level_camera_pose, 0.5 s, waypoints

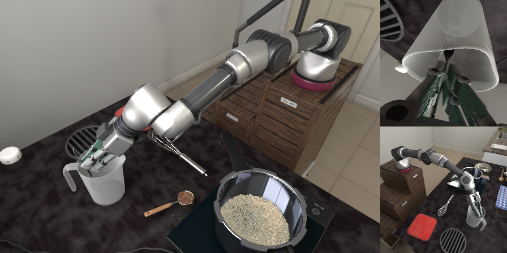R -255 562 477, -67 72 -16, 24 1 -97, 8. Camera 704, 2 66 75, 100 -2 0
R436641369433572484524501403008

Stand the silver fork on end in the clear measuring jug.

R436642369433572484524501403018
